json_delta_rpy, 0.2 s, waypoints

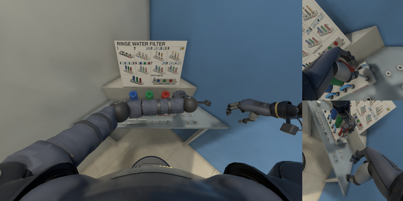R 342 -417 281, 0 0 -100, 79 61 0, 41, tips 15 19 124, 23 74 125, 6 75 125, -10 40 66, -21 39 60. L 502 -188 182, 17 0 -99, -99 1 -17, 25, tips 15 -27 125, 24 -67 126, 6 -67 126, -10 -41 65, -21 -39 59. Base. Head 0 55. Camera 122 0 737, 57 0 -82, 0 -100 0

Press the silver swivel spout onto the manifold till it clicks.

{"right": {"position": {"x": 0.3, "y": -0.2, "z": -0.3}, "thumb": {"thumb_x": -0.6, "thumb_y": 0.2, "thumb_z": -0.1}, "middle": {"middle_x": 0.4, "middle_y": 0.5, "middle_z": 0.1}, "ring": {"ring_x": -0.1, "ring_y": 0.5, "ring_z": -0.6}, "little": {"little_x": 0.1, "little_y": 0.4, "little_z": -0.4}}, "left": {"position": {"x": 0.1, "y": -2.3, "z": -6.2}, "thumb": {"thumb_x": 0.0, "thumb_y": -0.5, "thumb_z": -0.2}, "index": {"index_x": 0.4, "index_y": 0.2, "index_z": -0.3}, "middle": {"middle_x": 0.2, "middle_y": 0.4, "middle_z": -0.2}, "ring": {"ring_x": 0.0, "ring_y": 0.8, "ring_z": 0.2}, "little": {"little_x": -0.3, "little_y": 0.1, "little_z": 0.1}}}
